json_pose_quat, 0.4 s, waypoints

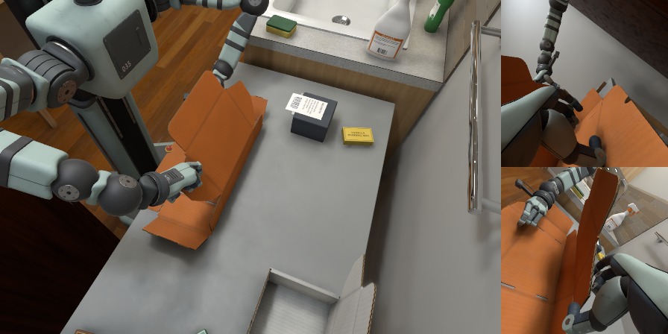R 439 -261 154, 5 18 -98, 33 93 18, 30, tips 13 11 90, 13 70 92, 5 37 63, -9 34 55. L 311 -79 27, 8 -65 -75, -9 75 -66, 29, tips 13 -11 90, 13 -67 92, 5 -37 63, -8 -34 56. Base. Camera 709 -512 773, -22 49 -84, 91 41 0
{"right": {"position": [0.439, -0.261, 0.154], "rotation": [0.009, 0.167, 0.982, 0.091], "gripper": 0.030, "thumb": [0.013, 0.011, 0.090], "index": [0.013, 0.070, 0.092], "middle": [0.005, 0.037, 0.063], "ring": [-0.009, 0.034, 0.055]}, "left": {"position": [0.311, -0.079, 0.027], "rotation": [0.022, -0.059, 0.934, -0.351], "gripper": 0.029, "thumb": [0.013, -0.011, 0.090], "index": [0.013, -0.067, 0.092], "middle": [0.005, -0.037, 0.063], "ring": [-0.008, -0.034, 0.056]}, "base": [0.000, 0.000, 0.000]}

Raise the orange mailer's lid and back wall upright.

{"right": {"position": [0.488, -0.258, 0.160], "rotation": [0.017, 0.298, 0.952, 0.069], "gripper": 0.029, "index": [0.013, 0.067, 0.091], "middle": [0.005, 0.038, 0.063], "ring": [-0.008, 0.034, 0.056]}, "left": {"position": [0.312, -0.080, 0.019], "rotation": [0.021, -0.059, 0.932, -0.358], "gripper": 0.030, "thumb": [0.014, -0.008, 0.089], "middle": [0.004, -0.037, 0.062]}, "base": [0.000, 0.001, 0.000]}
